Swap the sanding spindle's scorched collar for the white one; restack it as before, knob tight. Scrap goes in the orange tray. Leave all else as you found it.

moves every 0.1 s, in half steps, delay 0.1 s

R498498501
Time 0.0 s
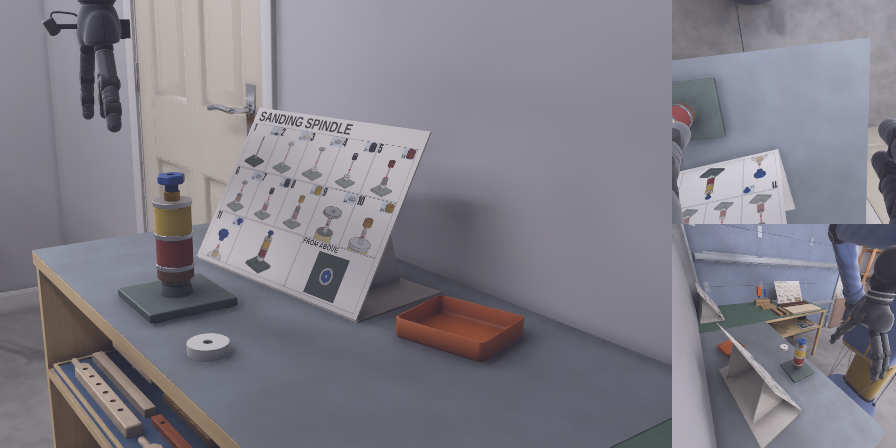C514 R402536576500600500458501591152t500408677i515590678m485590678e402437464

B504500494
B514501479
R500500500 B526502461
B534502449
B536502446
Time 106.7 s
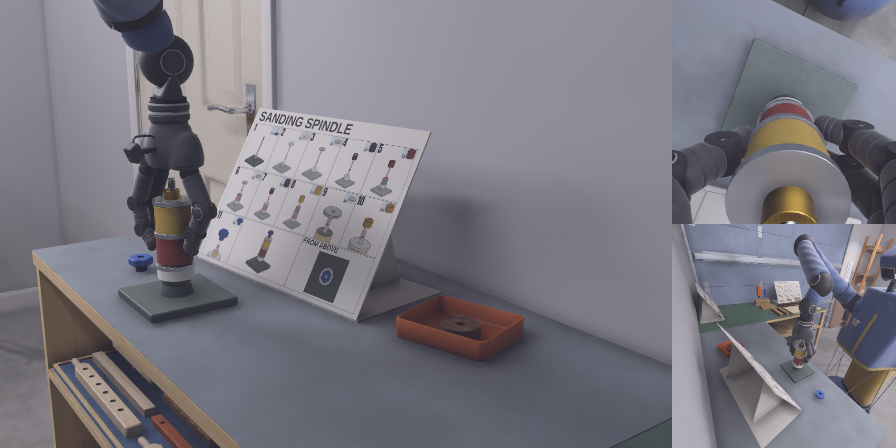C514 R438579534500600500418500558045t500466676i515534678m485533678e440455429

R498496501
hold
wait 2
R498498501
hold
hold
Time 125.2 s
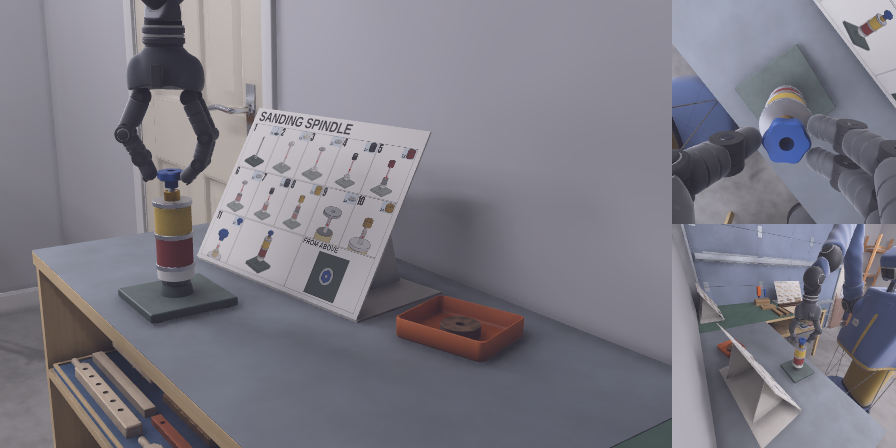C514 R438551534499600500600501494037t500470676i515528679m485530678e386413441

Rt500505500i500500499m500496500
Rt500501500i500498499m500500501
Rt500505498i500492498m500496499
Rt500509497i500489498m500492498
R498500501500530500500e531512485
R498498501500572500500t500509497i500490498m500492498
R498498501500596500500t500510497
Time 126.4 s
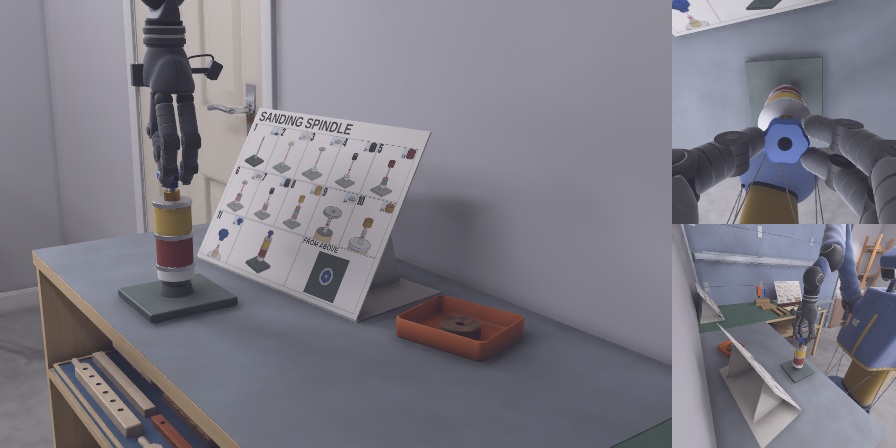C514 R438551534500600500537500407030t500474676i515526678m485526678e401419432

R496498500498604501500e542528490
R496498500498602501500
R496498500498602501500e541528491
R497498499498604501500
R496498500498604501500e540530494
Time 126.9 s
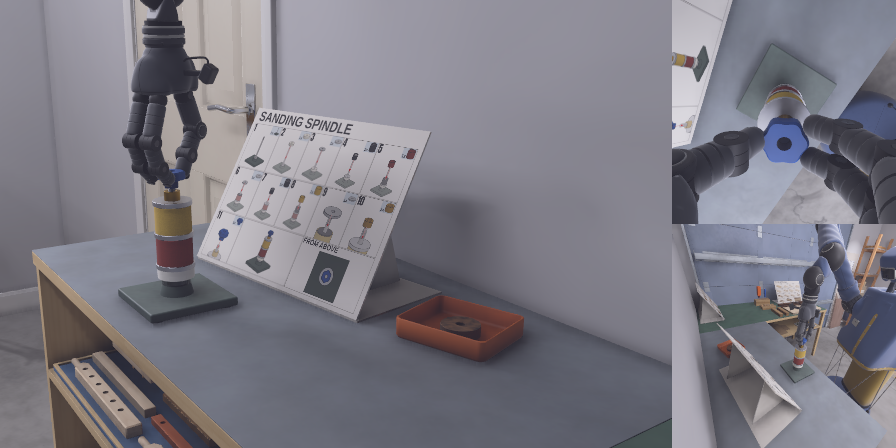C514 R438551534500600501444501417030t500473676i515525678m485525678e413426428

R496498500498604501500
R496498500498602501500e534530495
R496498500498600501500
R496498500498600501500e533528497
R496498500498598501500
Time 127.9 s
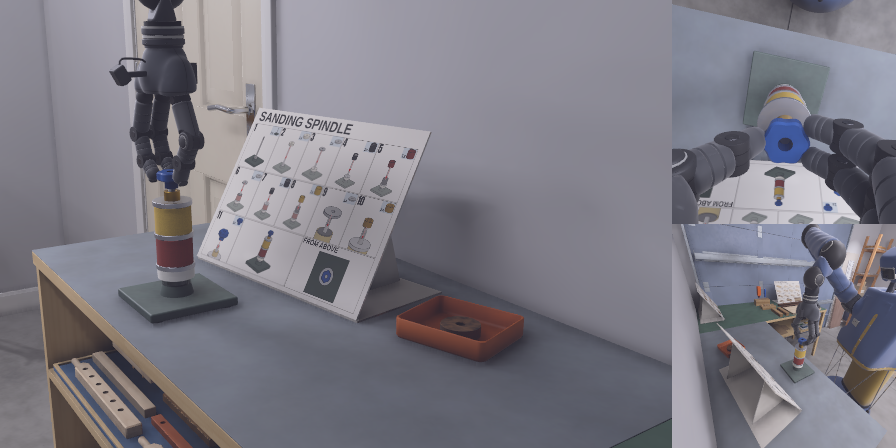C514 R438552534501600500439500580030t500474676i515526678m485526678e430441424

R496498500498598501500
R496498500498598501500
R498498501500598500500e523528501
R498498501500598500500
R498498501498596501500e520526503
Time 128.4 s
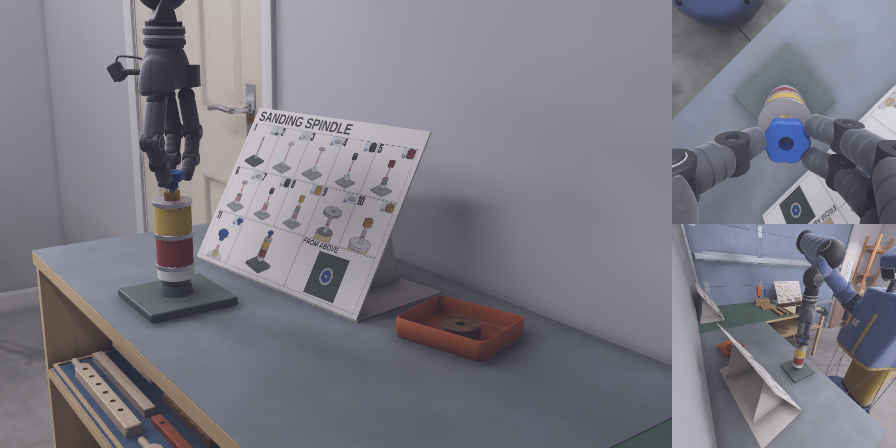C514 R438552534500600500528500596030t500474676i515526678m485526678e437449424

R498498501498564501500
R498498501500526500500
hold
hold
R498498501499496498500t500511496i500490497m500491497e493490504
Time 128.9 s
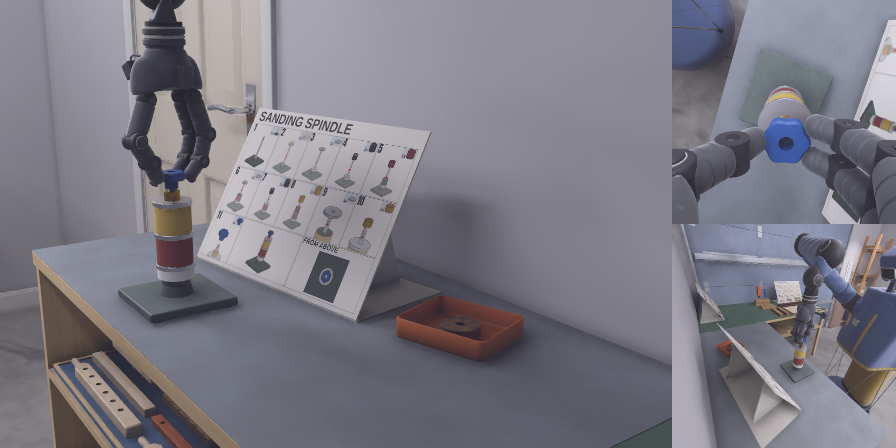C514 R438552534500600500562500578030t500474676i515526678m485526678e440453424

Rt500505499i500496499m500496499e486482503
R498498501500494500500t500499500i500501500m500501500e483478503
R498498501500484500500t500498500i500502500m500502500e482478501
R498498501500452500500t500497500i500503500m500503500
R498498501500420500500t500496500i500503500m500504500e479478503
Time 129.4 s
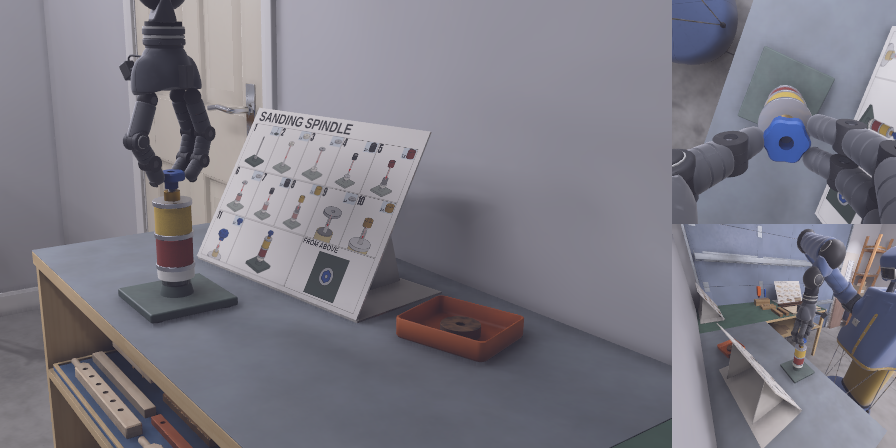C514 R438552534500600500554500584034t500472676i515529678m485528678e436448424

R498498501500404500500t500491500i500507500m500507500
R495498503502400499500t500491500i500506500e477474504
R497498504501398497500t500494500i500504500
R497496502501398497500t500498500
R497498502500404500500
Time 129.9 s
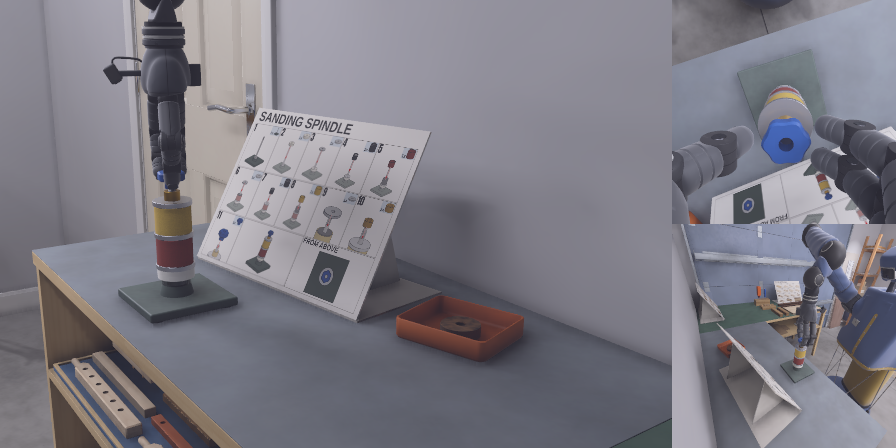C514 R438552534501600500466500594050t500463676i515535678m485535678e429441425

R498498501500410500500
R499498503500412500500
R497496502500408500500
R497498502502404499500e475478505
R497498502502400499500
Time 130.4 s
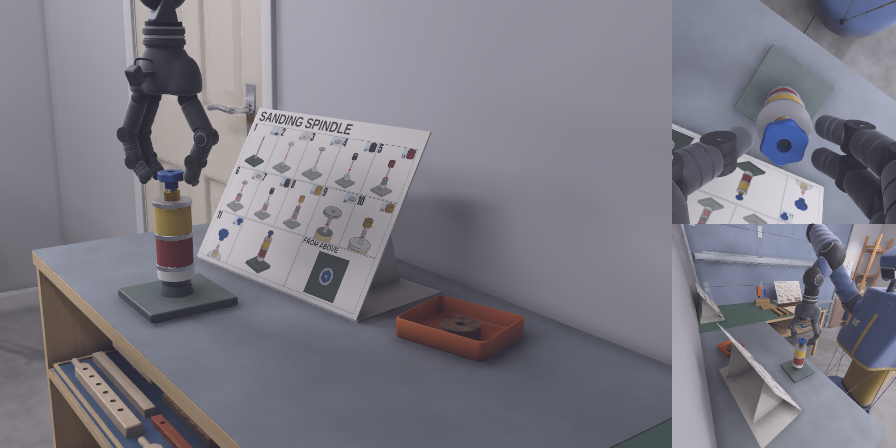C514 R438552534500600500406500534050t500463676i515535678m485535678e424435426

R498496501501400497500
R498498501501400497500e468474509
R497498502500398500500
R497498502500400500500e466476512
R499498503502402499500
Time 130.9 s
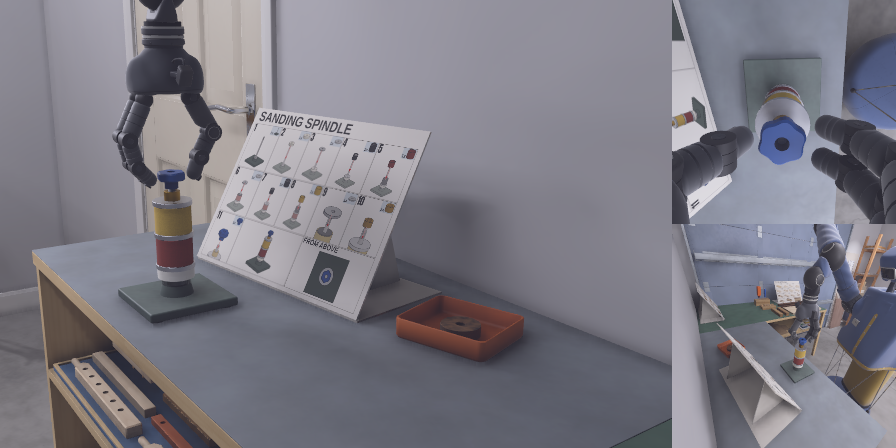C514 R438552534500600500418500443050t500463676i515535678m485535678e415428428

R497498502502400499500
R496498500500400500500e463476516
R498498501502398499500
R497496504502396499500
R497498502502394499500e458478524
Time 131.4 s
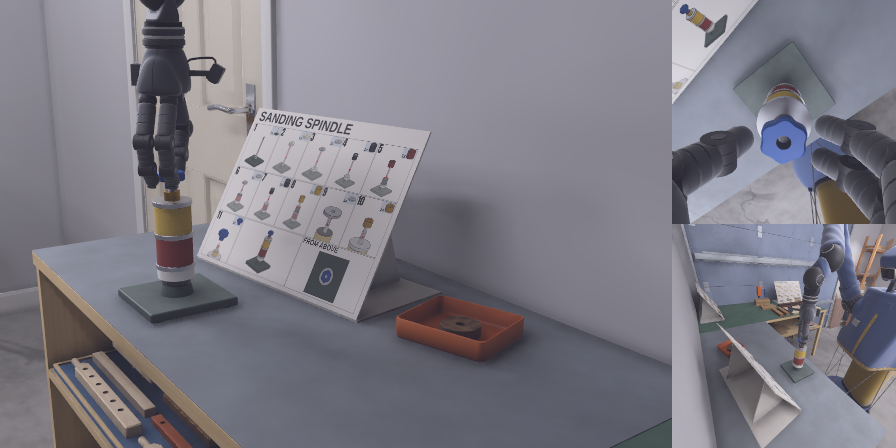C514 R438552534500600500499500400050t500463676i515535678m485535678e405421431

R497498502501394497500
R497496502501394497500
R498498501500394500500
R498498501500396500500e460486527
R498498501500396500500
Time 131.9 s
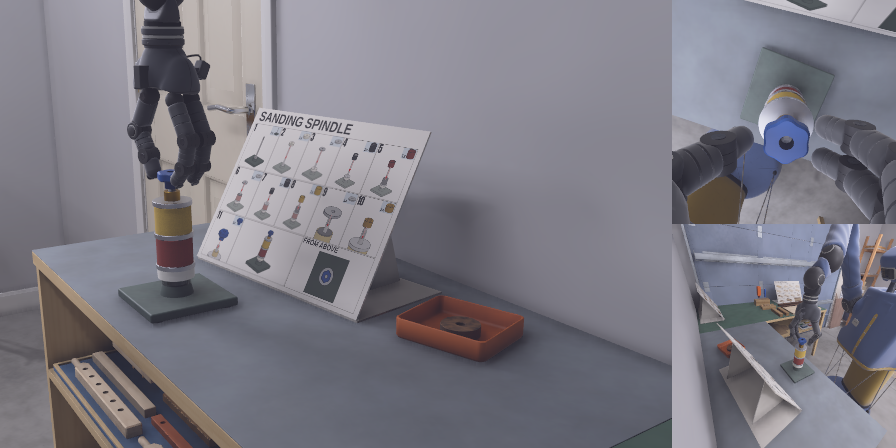C514 R438552534500600500584500445050t500463676i515535678m485535678e392415437

R497498502502422499500
R497498502502466499500
R500498500
Ri500499500
Rt500504500i500495500m500495500
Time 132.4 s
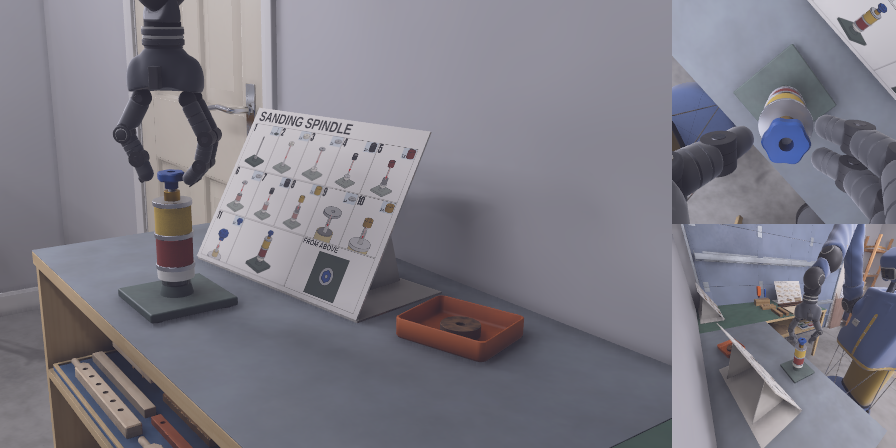C514 R438552534500600500599500487050t500463676i515535678m485535678e385412441

hold
Rt500504500i500495500
Rt500504500i500495500m500495500
Rt500504500i500495500m500496500
Rt500504500i500495500m500495500
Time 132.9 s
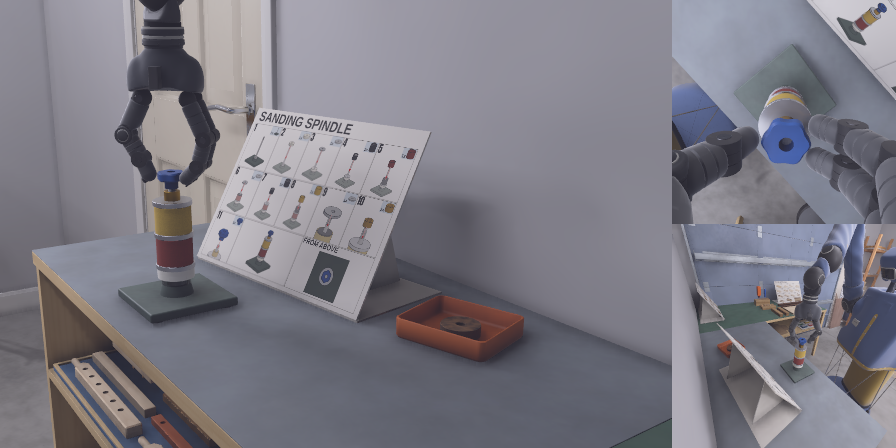C514 R438552534500600500599500487039t500468676i515529678m485529678e385413441

Rt500504500i500499500m500495500
Rt500504500m500501500
Rt500504501m500501500
Rt500501500i500498499m500498499
Rt500505498i500493498m500492498
Rt500508496i500489497m500489497
R497498502500502500500
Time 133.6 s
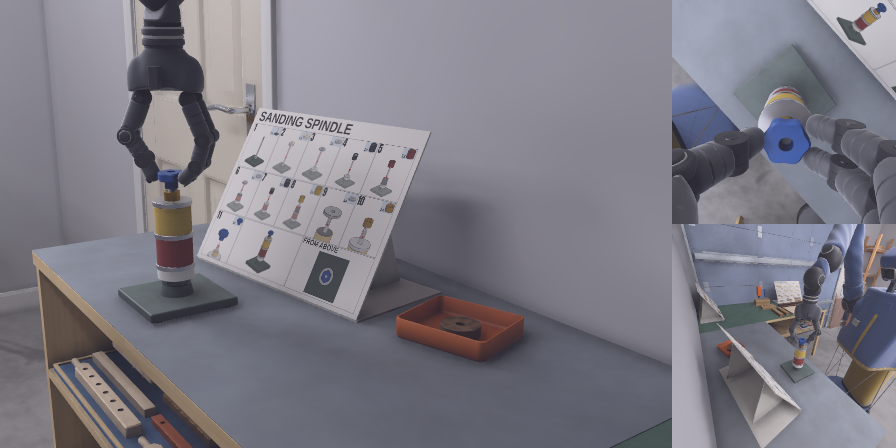C514 R438552534500600500599500487032t500473676i515527678m485527678e385413441

R497498502500508500500t500509498m500491498e516506496
R497496502498538501500t500509498m500491498e532512487
R497496502498576501500t500511497i500490497m500489497
R497498502500598500500t500512496i500489497m500488497
R497498499500606500500t500513496i500488497e551520476
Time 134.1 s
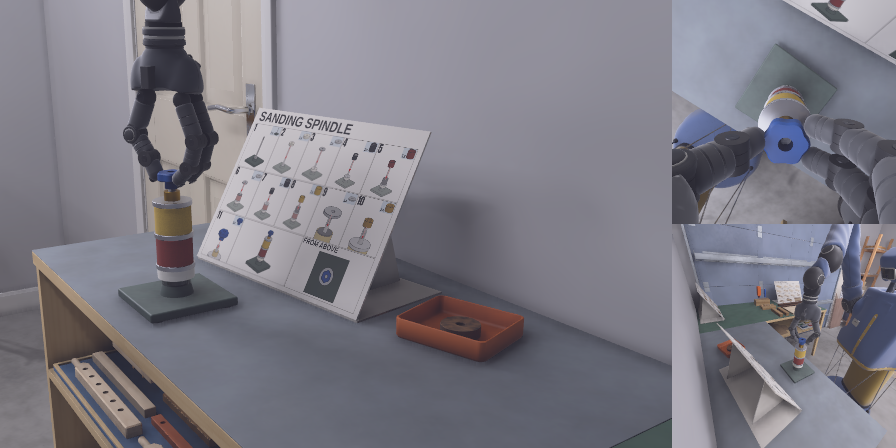C514 R438552534500600500587500450030t500474676i515526678m485526678e391414438

R497498499498608501500
R496498500498608501500
R496498500500604500500e545526482
R496498500500604500500
R496498500498602501500
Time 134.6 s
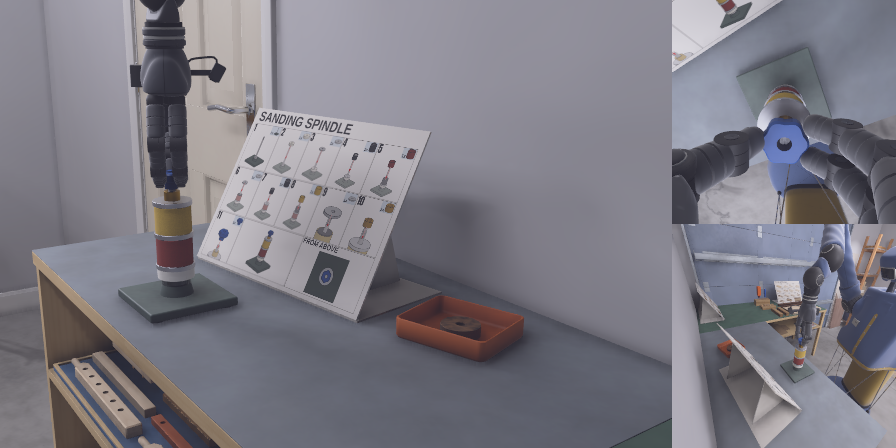C514 R438552534500600501506501400030t500473677i515525678m485525678e403420431

R496498500498602501500e542528490
R496498500498602501500
R496498500498602501500e540528489
R496498500500602500500
R496498500500602500500e537530493
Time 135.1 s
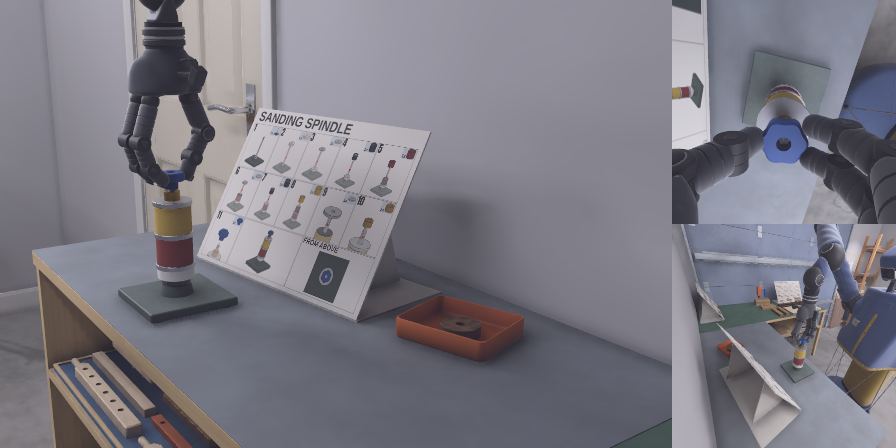C514 R438552534500600501422501438030t500473677i515525678m485525678e414427427

R497498499499600503500
R496498500499602503500e536532498
R496498500498602501500
R497498499498602501500
R497498499498602501500e532532500
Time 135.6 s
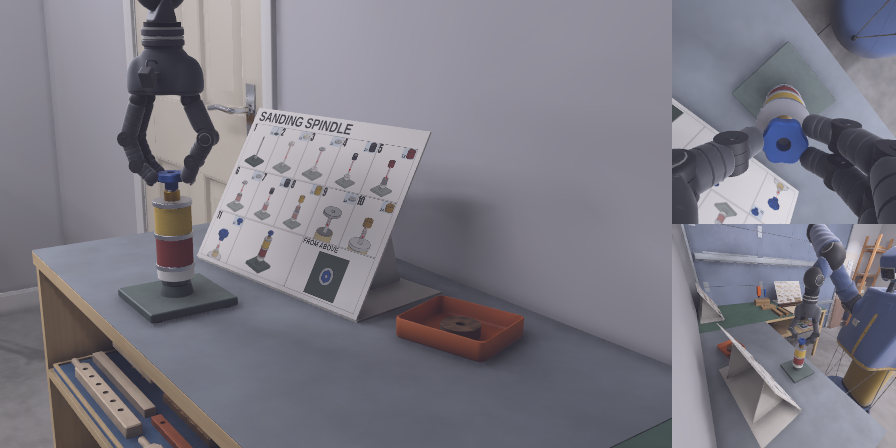C514 R438552534501600500404501527030t500473677i515525678m485525678e423435425

R497498499498602501500
R497498499498604501500e530530499
R497498499499604503500
R497498499500602500500e527530499
R497498499500600500500
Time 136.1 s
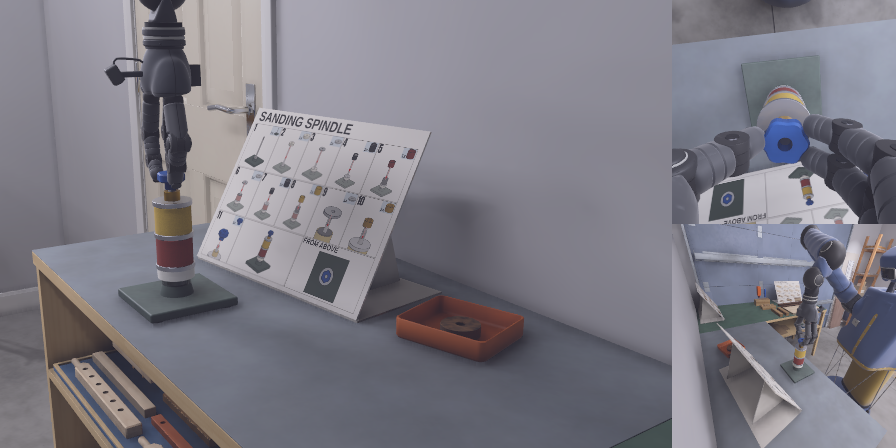C514 R438552534500600500466500594030t500474676i515525678m485526678e432443424

R497498499498598501500e524528502
R497498499498598501500
R497498499498598501500e522526502
R497498499500580500500
R499498498500542500500
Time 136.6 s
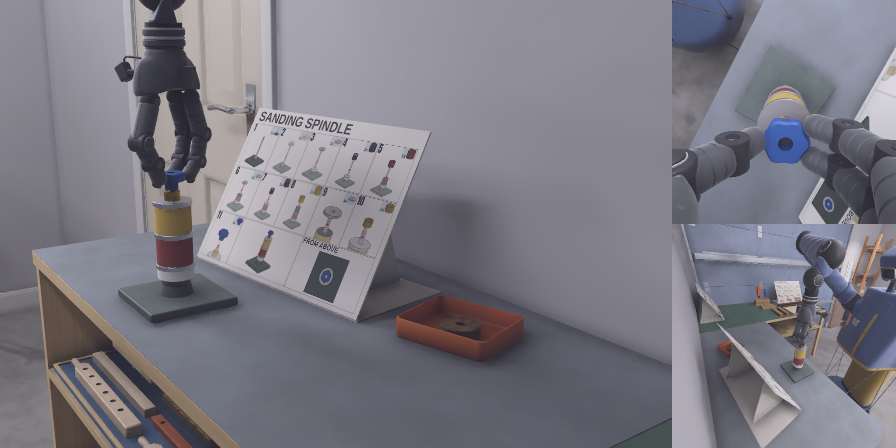C514 R438552534500600500553500585030t500474676i515526678m485526678e438450424

hold
hold
Rt500510496i500491497m500491497e493492504
R498498501500496500500t500504499i500496499m500496499e486484503
R498498501500494500500t500499500i500501500m500501500e483480503
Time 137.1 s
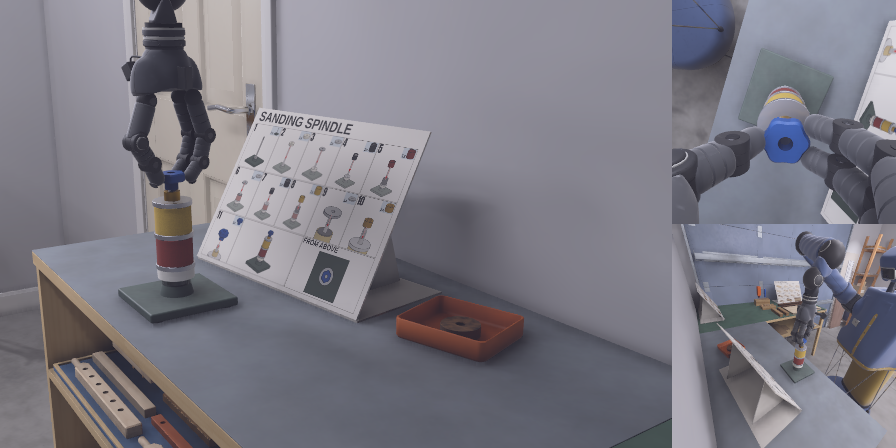C514 R438552534500600500561500579030t500474676i515526678m485526678e438451424

R499498498500486500500t500498500i500502500m500502500e483480503
R497498499499454498500t500497500i500503500m500503500
R498498501499420498500t500496500i500504500m500504500e480478505
R497498502500404500500t500492500i500508500m500508500
R497498502500400500500t500493500i500506500e477474504
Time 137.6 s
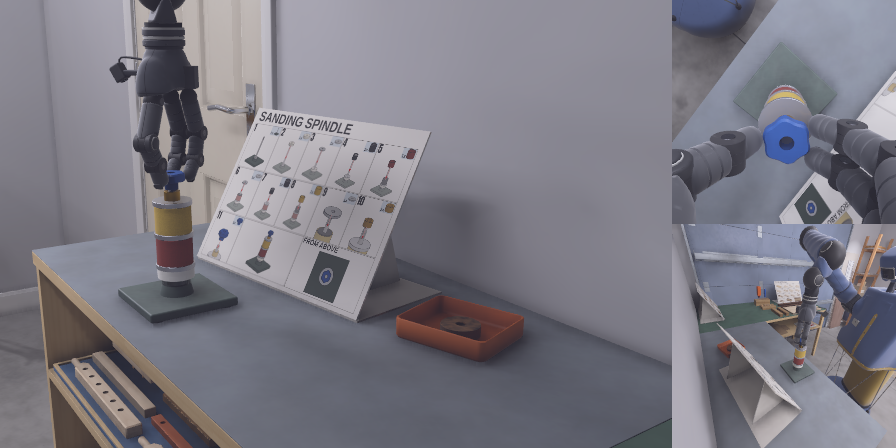C514 R438552534500600500522500597038t500469677i515530679m485530678e433444424

R497498502500404500500m500504500
R497498502500412500500
R499498503502414499500
R499498503502408499500
R498498501499404498500
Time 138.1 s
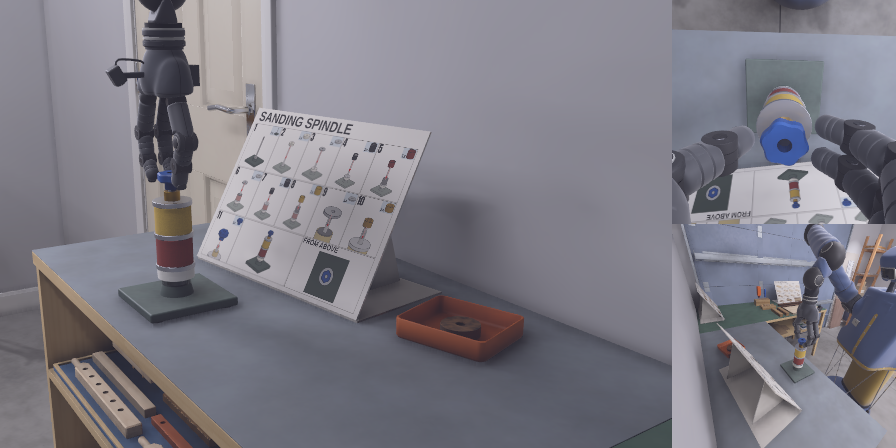C514 R438552534500600500439500579050t500463677i515535679m485535678e427438425

R497498502499400498500
R497496502502398499500e471474505
R498496501502400499500
R497498502502400499500e470474508
R497498502500400500500
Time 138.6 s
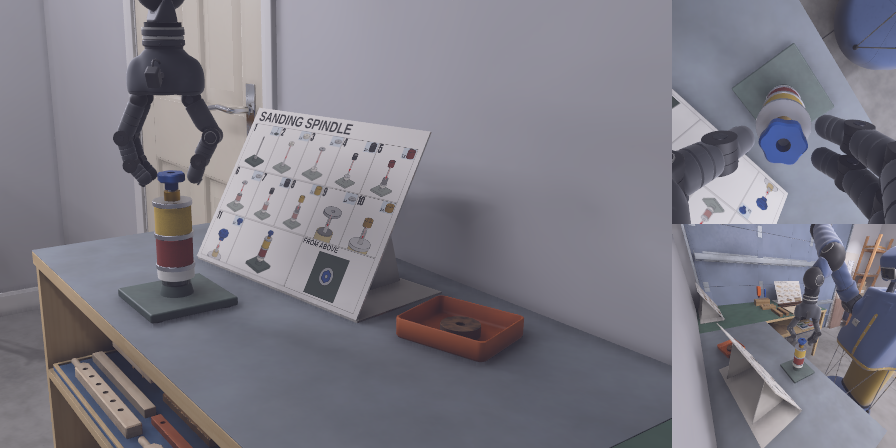C514 R438552534500600500400500497050t500463677i515535679m485535678e419431426

R497498502500400500500
R498498501502398499500e465476511
R498498501502398499500
R497496502502400499500
R497498502502400499500e463478516
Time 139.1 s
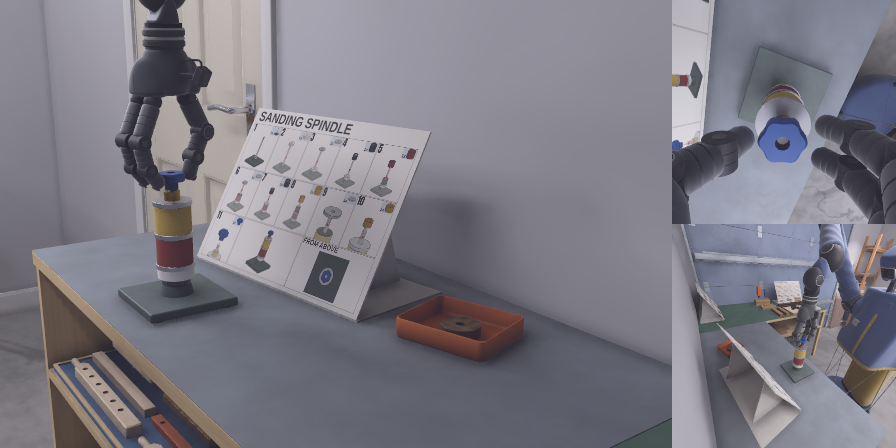C514 R438552534500600500444500417050t500463677i515535679m485535678e409424429

R498498501501398497500
R497496502501396497500
R497498502500394500500
R498498501500396500500e461482524
R499498503502396499500
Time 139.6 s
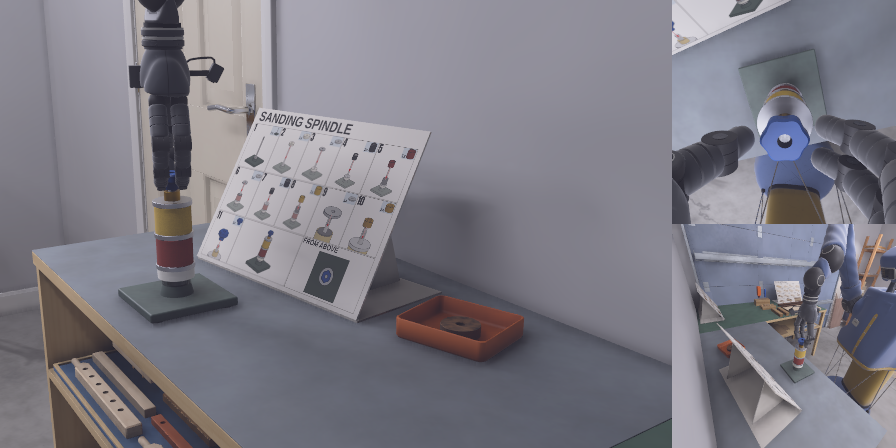C514 R438552534500600500538500407050t500463677i515535679m485535678e398418434

R497498502502394499500e457482526
R497498502500394500500
R497498502500396500500
R498498501502422499500
R500498500502466499500
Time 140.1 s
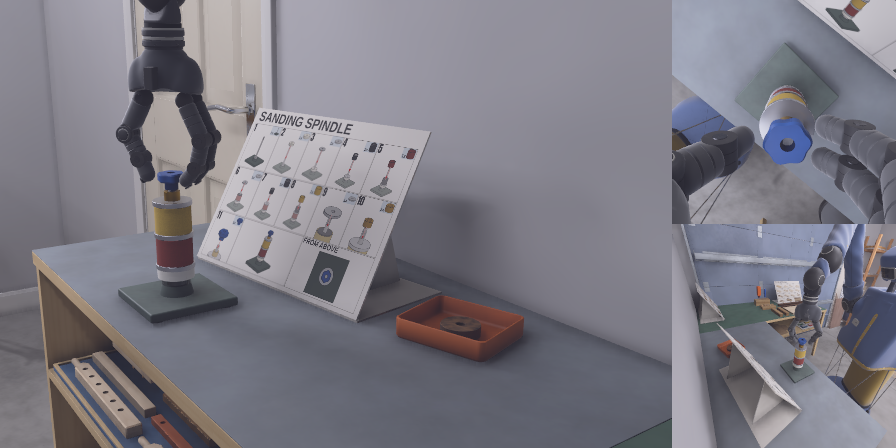C514 R438552534500600500598500479050t500463677i515536679m485535678e386413442

R498498501
R497498502500500500500t500501500i500498500m500498500
R497498502t500505500i500494500m500494500
hold
Rt500505500i500494500m500494500
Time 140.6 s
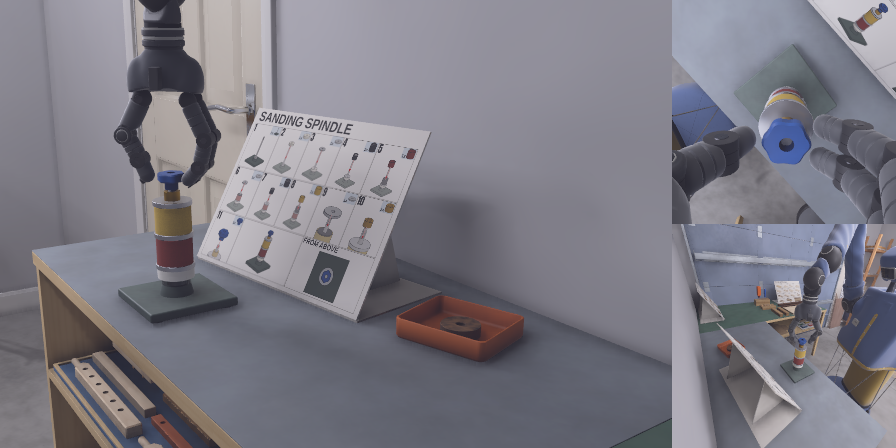C514 R438552534500600500599500487044t500466677i515532679m485532678e384412442

R498498501t500505500i500494500m500494500
Rt500505500i500494500m500494500
Rt500505500i500493499m500499499
Rt500505500i500499499m500500499
Rt500503499i500496498m500496498
Rt500507497i500492497m500490498
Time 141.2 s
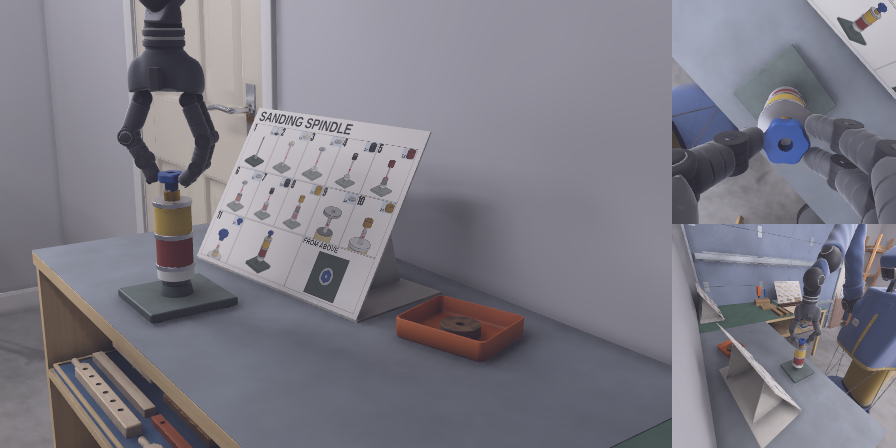C514 R438552534500600500599500487033t500473677i515527679m485529678e384412442

Rt500509497i500488497m500488498
R497498502500504500500t500509497
R497498502500510500500t500511497i500489497m500489497
R497498502500536500500t500512496i500488497m500488497e529512486
R497498502498574501500t500514495i500487496m500487496
R496498500498600501500
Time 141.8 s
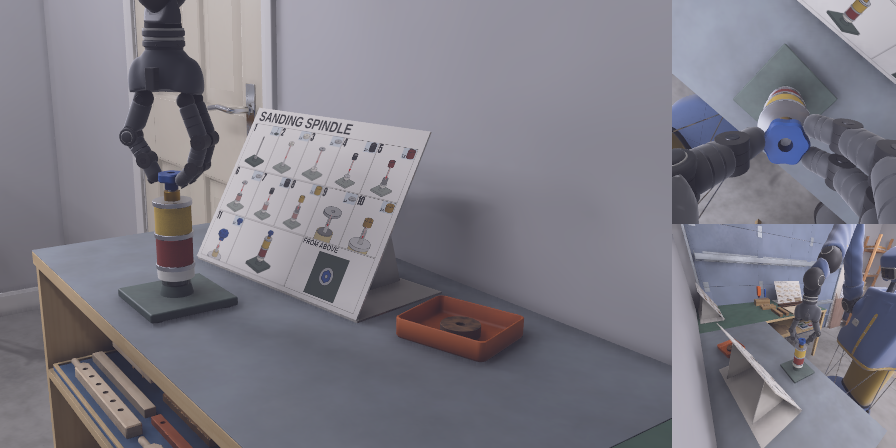C514 R438552534500600500595500467030t500474676i515526678m485526678e386413441

R496498500500606500500
R496498500500606500500e550522474
R496496500501608502500
R496496500499608503500
R496498500498608501500e545526486
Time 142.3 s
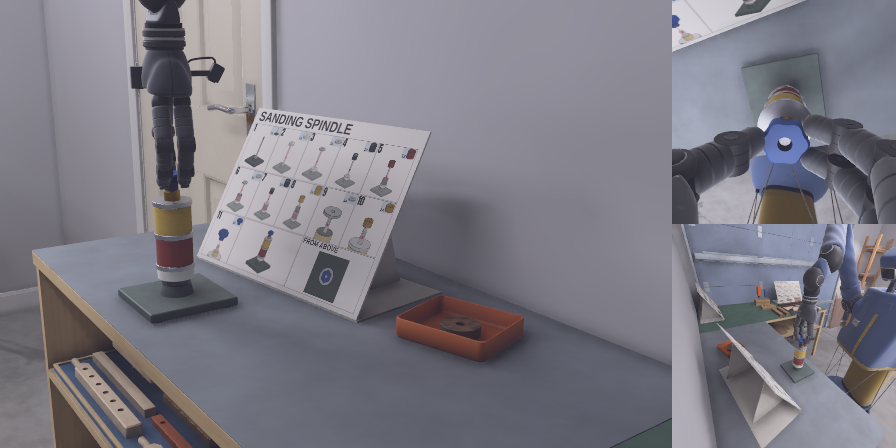C514 R438552534500600501525501403030t500473676i515525678m485526678e400418433

R496498500498606501500
R494496501500604500500
R496496500500602500500e541526488
R496498500498600501500
R496498500498600501500i500490497m500490497e538528495
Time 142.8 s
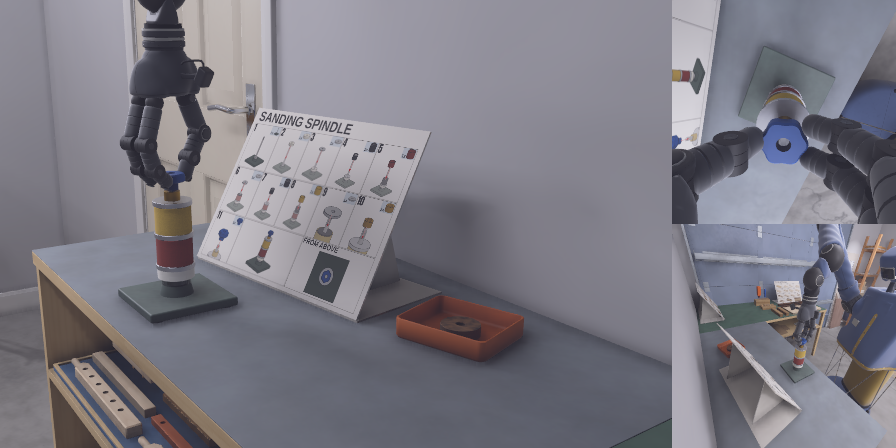C514 R438552534500600501434501425030t500472676i515524678m485525678e411425428

R497496502498602501500
R496498500498602501500e537532493
R496498500501602502500
R497498499500602500500e536530494
R497496499498602501500
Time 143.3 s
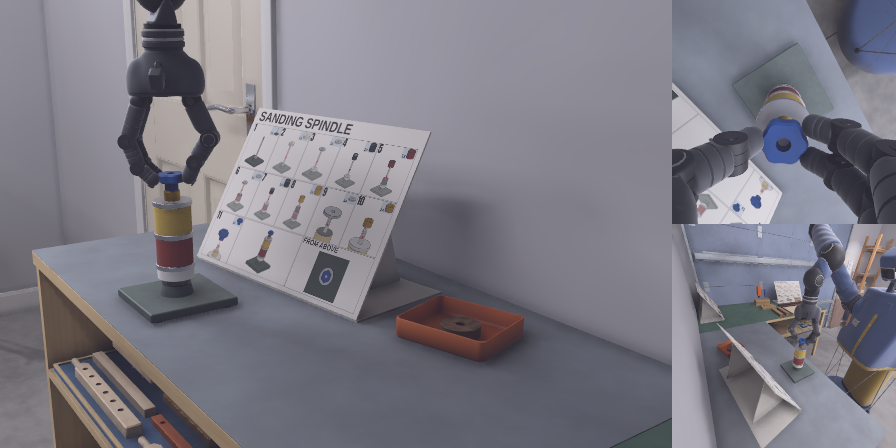C514 R438552534501600501401500510030t500473676i515524678m485525678e421433425

R497498502498602501500e532530500
R497498499498602501500
R497496499498602501500e530532497
R497498499500602500500
R497498499500602500500e529530498
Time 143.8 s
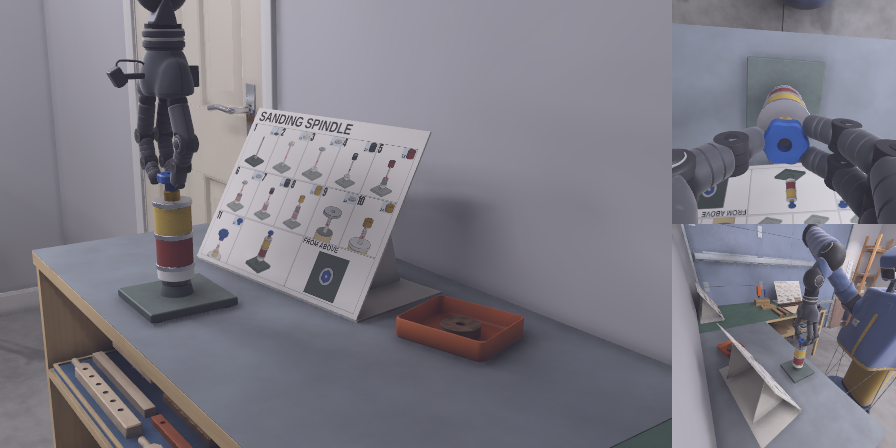C514 R438553534500600500451500587030t500474676i515525678m485526678e429440425

R498498501498600501500i500488496m500488496
R498498501498596501500e526528501
R498498501500596500500
R497498499500598500500e522528499
R499498498500574500500
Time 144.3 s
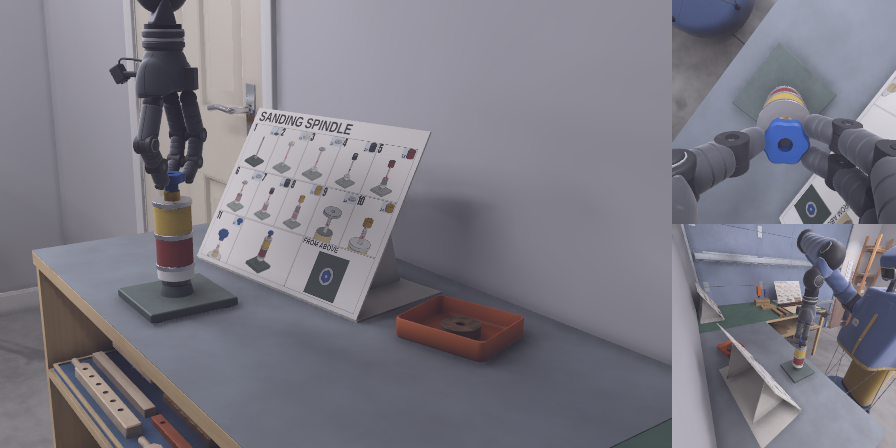C514 R438553534500600500540500592030t500474676i515525678m485526678e436448424

R499498498498536501500
hold
hold
R499496498500498500500t500510497i500491498m500491498e493492499
R499496498500496500500t500503499i500497499m500497499e487482501
